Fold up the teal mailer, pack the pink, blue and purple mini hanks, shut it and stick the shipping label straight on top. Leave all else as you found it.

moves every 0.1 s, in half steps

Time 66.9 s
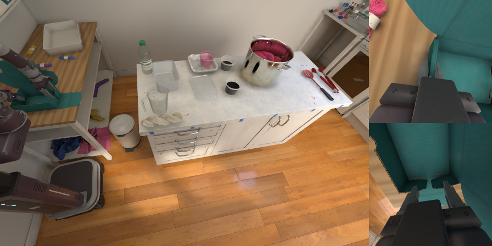C557 R276709436500600500479500598065e288592401 L220719429492583556598496520015e224603382

hold
L499496498501500493500
hold
hold
L499508498499500503508
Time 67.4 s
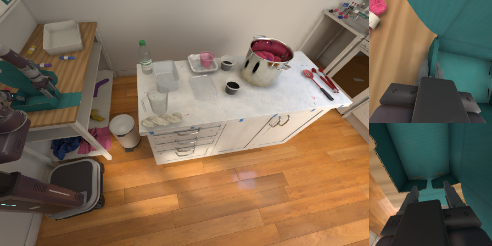C557 R276709436500600500479500598065e288592401 L220719429493583556598495520015e223603382

L497520497498500512500
L497522499498500512500
L499526498497500508508
Re500506504 L499524498497500508500e508526494
L499524498498500512500
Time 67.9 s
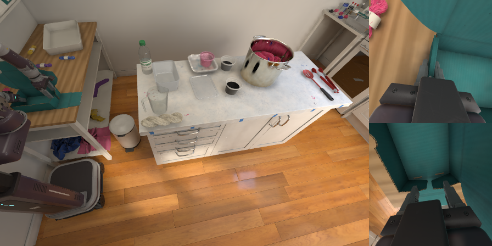C557 R276709436500600501479499598065e288592401 L220722429487583554598503520017e225606382

L499522498500500511508
L500522500500500511500
L500522500502498510508
hold
L500522500503496507508
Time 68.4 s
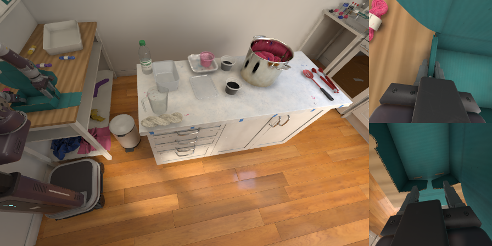C557 R276709436500600501478500598064e288592401 L219722429485584552598506518018e226607382

hold
hold
R502510499 L499510498504496505510
R502514499 L499500498504496505505
L497496497
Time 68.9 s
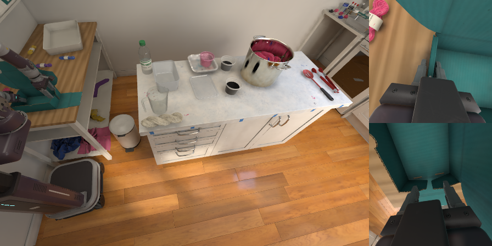C557 R276709436500600501479499598064e288592401 L219722429484584552598507519023e227606382

L497496499504496505496
L497496499
L496494500503498503480
L496494500
L497494499503500501500
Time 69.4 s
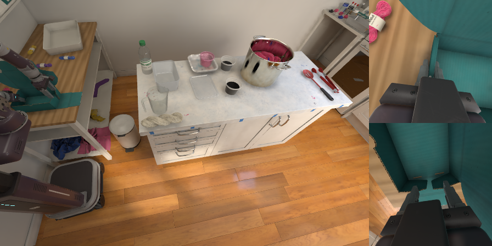C557 R276709436500600501479499598064e288592401 L219721428483583553598507520014e227605382

L497496499504500498500
L497498499504500498500
L498498501503498497500
L498496501505500496500
hold
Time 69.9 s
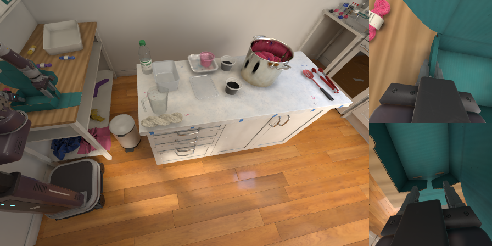C557 R276709436500600501479499598064e288592401 L219720428486583553598503521013e226604381

L498498501504500498500
hold
hold
L500504500502500499508
L501512502
L501516502
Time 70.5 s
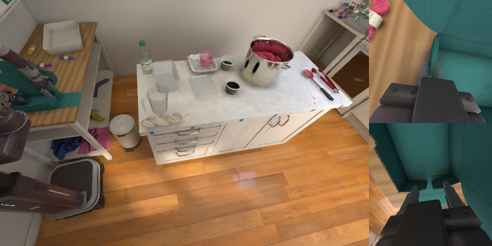C557 R276709436500600501479499598064e288592401 L219721428487583554598501521014e225606381

L503518501501500502508
L502520499500500506500
L500522500500500511508
L500522500498500512500
L500520500500500511508
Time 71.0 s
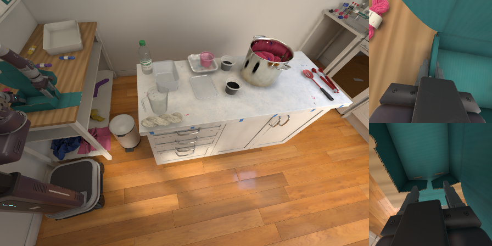C557 R276709436500600501479499598064e288592401 L219722428485584553598505520015e226607382

L501520502502498510500
hold
L503520501504498505508
hold
hold
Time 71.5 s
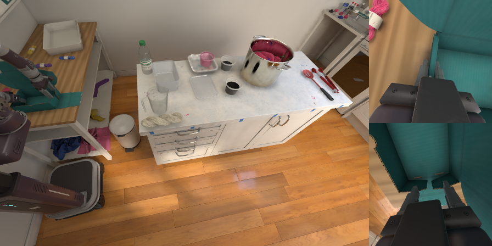C557 R276709436500600501479499598064e288592401 L219723428484584552598506519016e226607382

R503486497498514501496 L503508501506496498490
R505466496498532501482 L499500498509496490500
R506468498501556502500 L475498493508498492493
R508490494500578500486 L449500487506500500493
R523508499500588500500 L437502483504500500493
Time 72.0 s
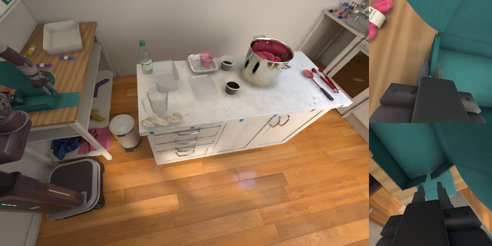C557 R278704435500600500519500598032e290588399 L214722427489584554598500521013e220606381

R543524504500588500486 L439504485
R563538510498588501500 L461504490
R579546517500588500489
R586548518500588500500
R582550515502584499495
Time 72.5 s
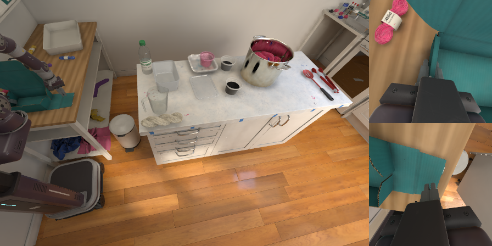C557 R295714439500600499586501552004e300596406 L206722425489584553598500521013e214606380

R559552510502562499500
R532552504502538499500
R512538503502518499500
R503522501
R499512498
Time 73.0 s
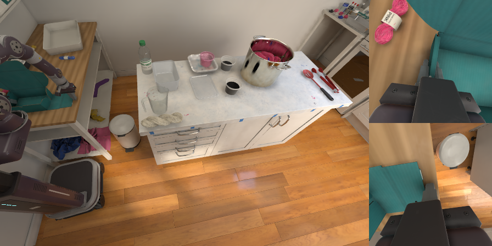C557 R304726441500600500598500520000e305605410 L206722425489584553598500521013e214606380

R499510498
hold
L497504499
hold
hold
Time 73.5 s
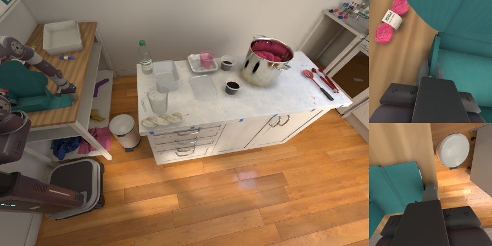C557 R304727441500600500598500521000e305606410 L206722425489584553598499521013e214606380

R495502498 L499506498
R491500495 L499508498
R484500494
R482496494
R485482495
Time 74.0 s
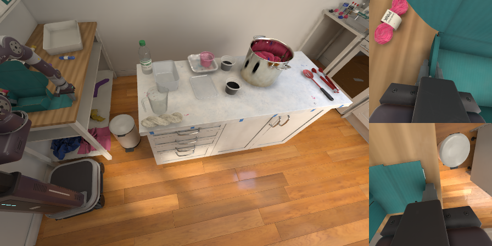C557 R302726440500600500598500521000e304606410 L206722425489584553598500521013e213606380

R487464495 L500508500
R480450493
R470446491
R460450489
R461460490
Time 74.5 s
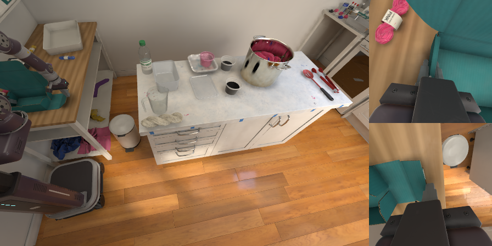C557 R297714439501600501598499521000e301595406 L206723425489584552598500521013e213606380

R499494498
R543528508
R547550508
R528558505
R513546501
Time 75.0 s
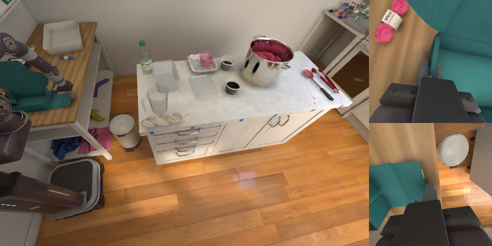C557 R302720440500600500598500521000e304602409 L206722425489584553598500521013e213606380

R506526500
hold
hold
hold
R489502494
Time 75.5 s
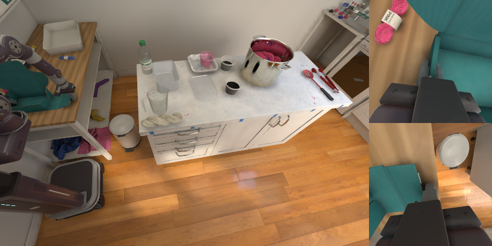C557 R303725440500600500598500521000e305605410 L206722425489584553598500521013e213606380

R481500491
R478472490
R479442492
R472426490
R461422490
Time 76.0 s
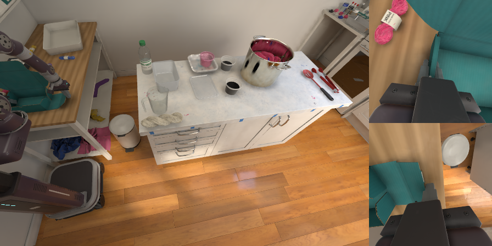C557 R298715438500600501598500521000e301596406 L206722425489584553598500520013e213606380

R450424489
R440430486
R435442484
R430454484498500501514
R430464484
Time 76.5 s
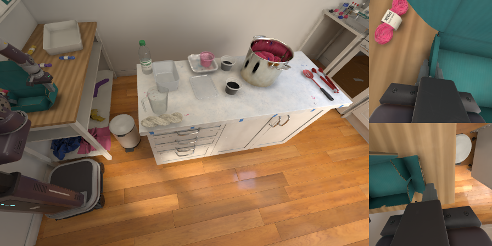C557 R282698435501600500598499521000e293583397 L206722425489584553598500521013e213606380

R431474486501500502534
R435488486
R439502489503500503520
R448516494512500508500
R456530499521500513516 L500508500505500502500
